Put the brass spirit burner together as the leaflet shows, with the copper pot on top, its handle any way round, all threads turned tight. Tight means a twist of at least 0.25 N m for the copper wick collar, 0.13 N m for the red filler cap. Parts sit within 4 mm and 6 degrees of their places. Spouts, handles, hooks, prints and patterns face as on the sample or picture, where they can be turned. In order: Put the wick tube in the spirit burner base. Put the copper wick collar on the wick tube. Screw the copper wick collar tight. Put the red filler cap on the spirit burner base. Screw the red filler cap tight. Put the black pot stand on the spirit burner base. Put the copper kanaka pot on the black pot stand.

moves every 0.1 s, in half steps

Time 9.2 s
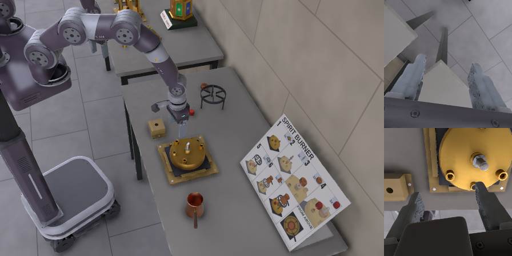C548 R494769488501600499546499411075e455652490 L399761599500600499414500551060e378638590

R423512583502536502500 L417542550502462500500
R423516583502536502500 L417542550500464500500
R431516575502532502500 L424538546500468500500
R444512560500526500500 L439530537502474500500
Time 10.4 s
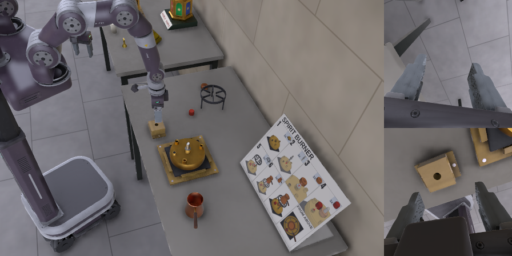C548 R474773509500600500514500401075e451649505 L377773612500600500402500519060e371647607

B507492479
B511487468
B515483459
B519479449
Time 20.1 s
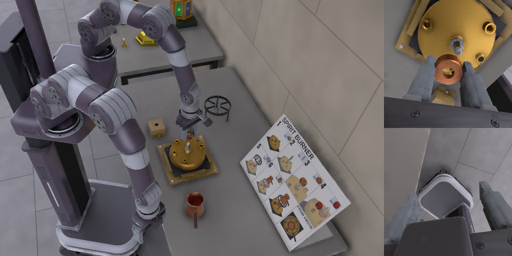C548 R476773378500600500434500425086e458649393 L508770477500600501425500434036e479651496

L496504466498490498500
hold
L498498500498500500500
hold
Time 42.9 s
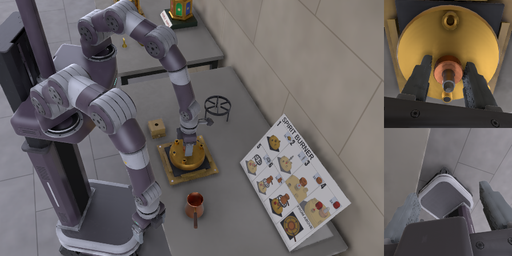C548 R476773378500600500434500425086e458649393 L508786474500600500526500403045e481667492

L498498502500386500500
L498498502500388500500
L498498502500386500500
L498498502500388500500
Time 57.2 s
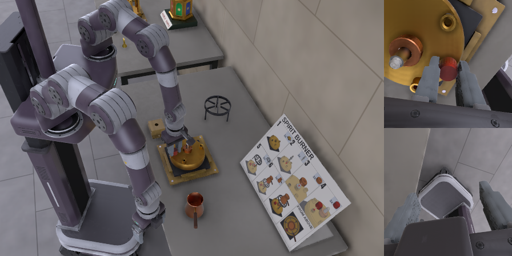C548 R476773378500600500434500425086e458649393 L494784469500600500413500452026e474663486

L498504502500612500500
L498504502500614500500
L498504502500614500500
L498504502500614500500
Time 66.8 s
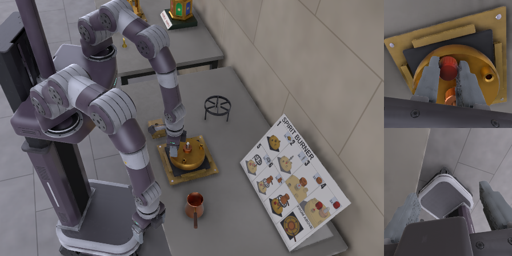C548 R476773378500600500434500425086e458649393 L494785470500600500516500599026e475663486

L498498502500548500500
L498498502500576500500
L498498502500602500500
L498498502500610500500
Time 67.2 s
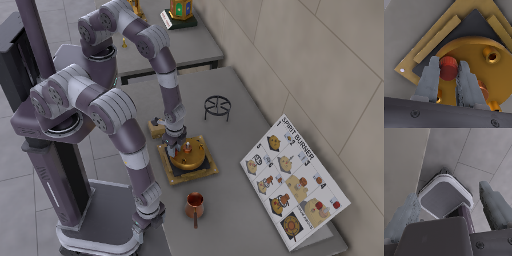C548 R476773378500600500434500425086e458649393 L494785470500600500569500573026e475663486

L498498502500612500500
L498498502500614500500
L498498502500602500500
L498498502500574500500
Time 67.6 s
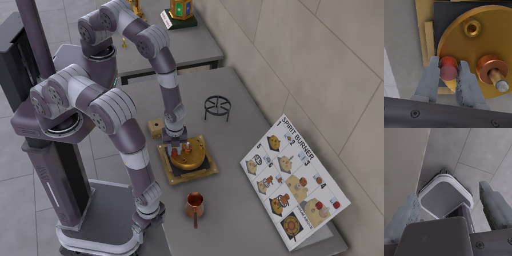C548 R476773378500600500434500425086e458649393 L494785469500600500600500505026e475663486

L498498502500548500500
L498498502500538500500
L498498502500538500500
L498498502500538500500
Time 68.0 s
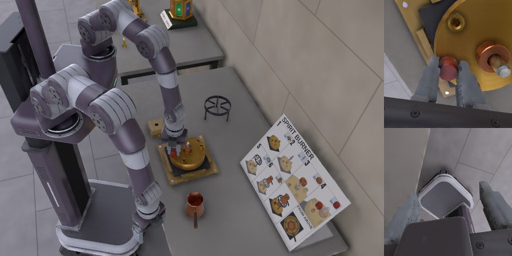C548 R476773378500600500434500425086e458649393 L494785469500600500597500476026e475663486

L498498502500548500500
L498498502500576500500
L498498502500602500500
L498498502500612500500
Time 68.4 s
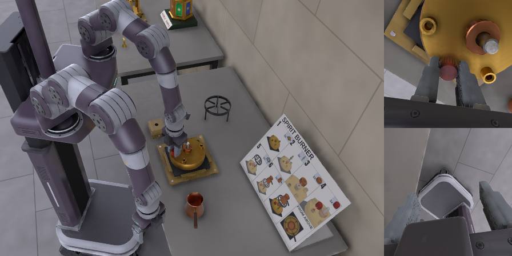C548 R476773378500600500434500425086e458649393 L494785470500600500566500425026e475663486

L498498502500612500500
L498498502500612500500
L498498502500612500500
L498498502500614500500
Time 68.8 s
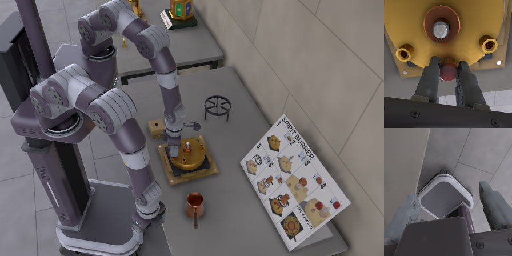C548 R476773378500600500434500425086e458649393 L494785470500600500490500400026e474663486

L498498502500596500500
L498498502500554500500
hold
hold
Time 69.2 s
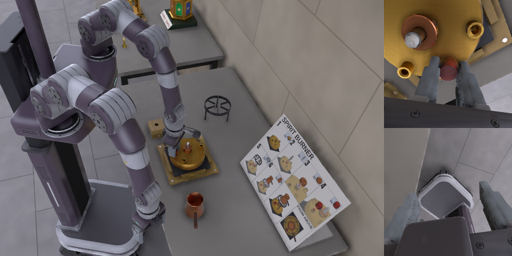C548 R476773378500600500434500425086e458649393 L494785470500600500457500410026e475663486

L498498502500500500510
L498498502500500500508
hold
hold
L498498502500498500500
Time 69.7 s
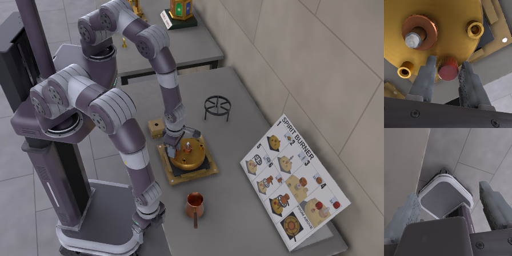C548 R476773378500600500434500425086e458649393 L494785470500600500457500410034e475663486

L498498502500464500500
L498498502500418500500
L498498502502392500500
L498498502502388500500
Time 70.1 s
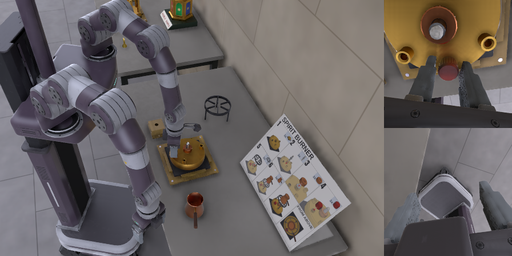C548 R476773378500600500434500425086e458649393 L494785470500600500505500400034e475663486

L498498500500388498500
L498500500500386498500
L498500502500386500500
L498498502500388500500
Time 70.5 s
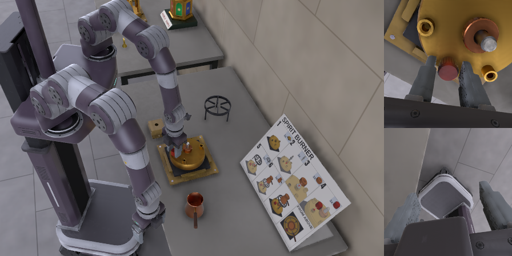C548 R476773378500600500434500425086e458649393 L494785470500600500577500436034e474663486

L498498502500388500500
L498498502500386500500
L498498502500386500500
L498498502500386500500
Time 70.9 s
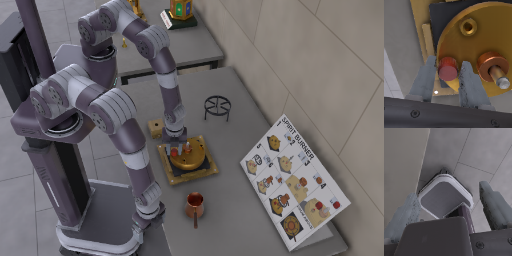C548 R476773378500600500434500425086e458649393 L494785470500600500599500513034e474663486

L498498502500388500500
L498498502500388500500
L498498502500386500500
L498498500500386500500
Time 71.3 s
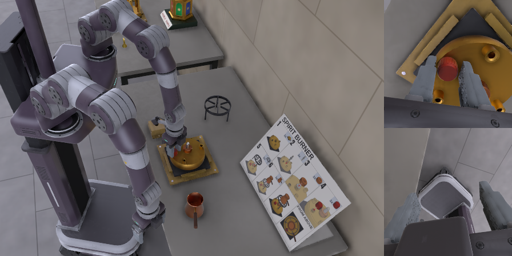C548 R476773378500600500434500425086e458649393 L494785470500600500557500582034e475663486

L498498500500386500500
L498500502500388498500
L498500502500388498500
L498498502500388500500
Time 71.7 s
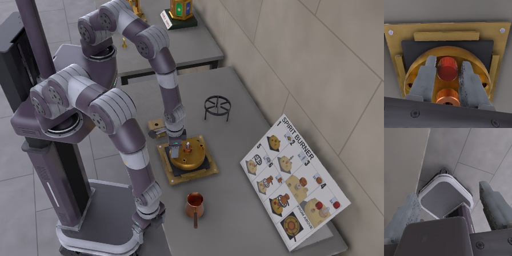C548 R476773378500600500434500425086e458649393 L494785470500600500478500598034e474663486

L498498502500386500500
L498498502500386500500
L498498502500388500500
L498498502500388498500
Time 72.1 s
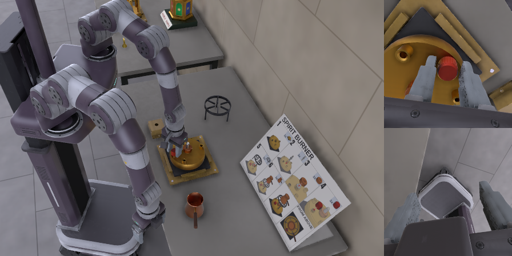C548 R476773378500600500434500425086e458649393 L494785470500600500419499559034e475663486

L498498502500386498500
L498498500500386500500
L498498500500388500500
L498498502500390500500
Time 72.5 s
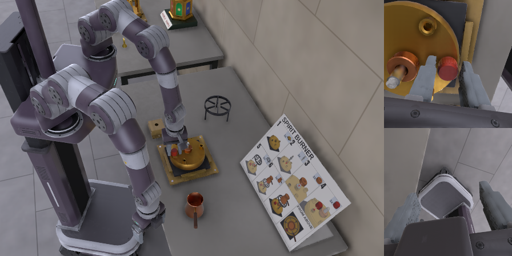C548 R476773378500600500434500425086e458649393 L494785470500600500405500470034e474663486

L498498502500424498500
L498498502500468498500
hold
hold
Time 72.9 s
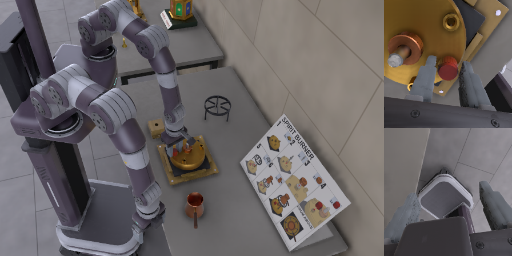C548 R476773378500600500434500425086e458649393 L494785470500600500420500439034e474663486

L498500502500502500485
hold
L498500502500500500500
hold
L498500502500502500500
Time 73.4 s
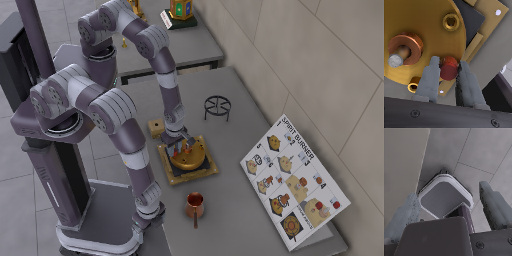C548 R476773378500600500434500425086e458649393 L494785470500600500420500440026e474663486

L498500502500538500500
L498500502500582500500
L498500502500606500500
L498500502500612500500
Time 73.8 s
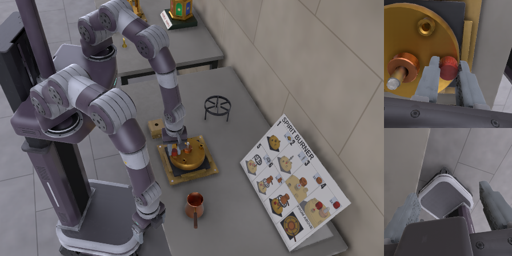C548 R476773378500600500434500425086e458649393 L494785470500600500400500494026e474663486

L498500502500614500500
L498500502500614500500
L498500502500614500500
L498500502500612502500
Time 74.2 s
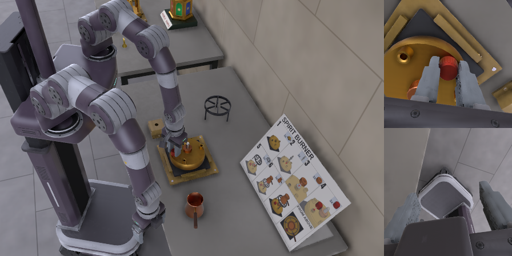C548 R476773378500600500434500425086e458649393 L494785470500600500429500570026e474663486

L498500502500612500500
L497500503500612500500
L497500503500588500500
L498500502500558500500
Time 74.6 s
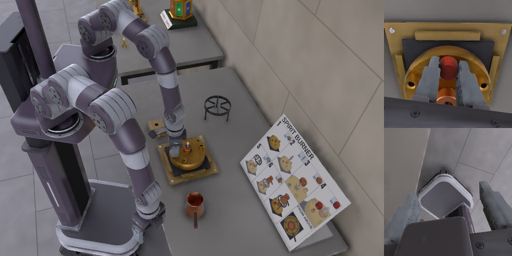C548 R476773378500600500434500425086e458649393 L494785470500600500491500600026e474663486

L497500503500542500500
L497500503500538500500
L497500503500538500500
L497500503500540500500
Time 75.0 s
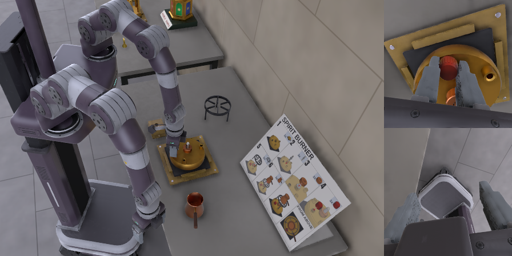C548 R476773378500600500434500425086e458649393 L494785470500600500516500599026e474663486

L497500503500562500500
L497500503500590500500
L497500503500606500500
L498500502500612500500
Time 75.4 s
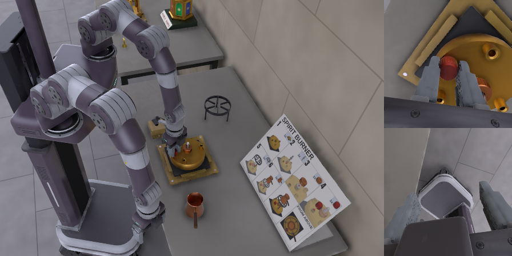C548 R476773378500600500434500425086e458649393 L494785469500600500576500565026e474663486

L498500502500614500500
L498500502500614500500
L499500504500612500500
L499500504500614500500
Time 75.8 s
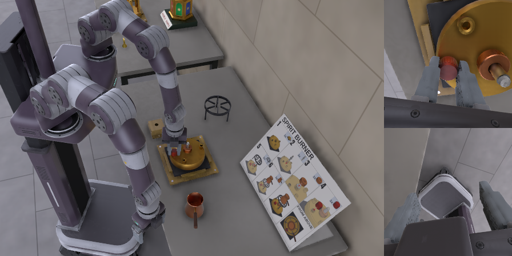C548 R476773378500600500434500425086e458649393 L494786469500600500599500488026e474664486

L499500504500614500500
L498500502500614500500
L498500502500612500500
L498500502500612500500
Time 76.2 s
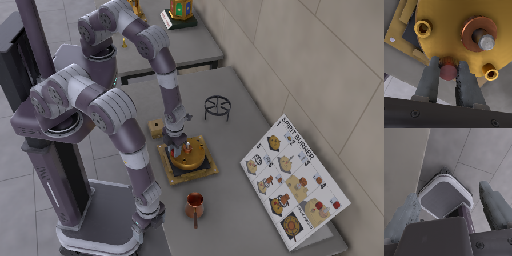C548 R476773378500600500434500425086e458649393 L494786470500600500558500419026e474664486

L498500502500614500500
L498500502500612500500
L498500502500588500500
L498500502500558500500
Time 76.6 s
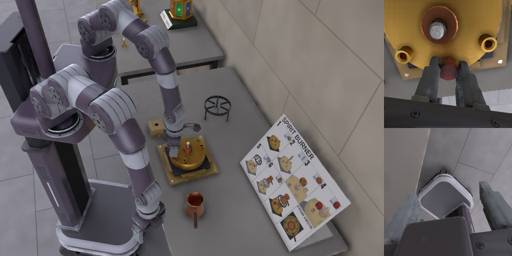C548 R476773378500600500434500425086e458649393 L494786470500600500497500400026e474664486

L498500502500542500500
L498500502500538500500
L498500502500538500500
L498500502500536500500
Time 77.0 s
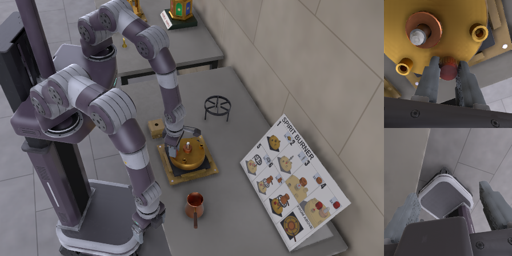C548 R476773378500600500434500425086e458649393 L494786470500600500464500407026e474664486

L498500502500524500500
L498500502500510500500
hold
hold
L498500502500500500510
